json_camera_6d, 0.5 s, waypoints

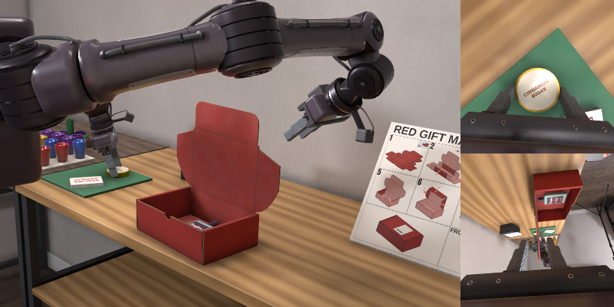R 136 -41 1154, -54 46 70, -73 15 -66, 32. L -349 48 1745, 25 93 26, 4 26 -96, 73. Base. Camera 543, 3 -96 -26
{"right": {"position": [0.136, -0.041, 1.154], "rotation": [0.410, 0.875, -0.257, -0.734, 0.150, -0.662], "gripper": 0.032}, "left": {"position": [-0.349, 0.048, 1.745], "rotation": [0.969, -0.248, -0.025, 0.042, 0.262, -0.964], "gripper": 0.073}, "base": [0.000, 0.000, 0.000]}

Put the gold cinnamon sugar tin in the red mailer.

{"right": {"position": [0.136, -0.041, 1.154], "rotation": [0.409, 0.876, -0.255, -0.734, 0.150, -0.662], "gripper": 0.032}, "left": {"position": [-0.347, 0.008, 1.733], "rotation": [0.969, -0.248, -0.025, 0.042, 0.263, -0.964], "gripper": 0.072}, "base": [0.000, 0.000, 0.000]}
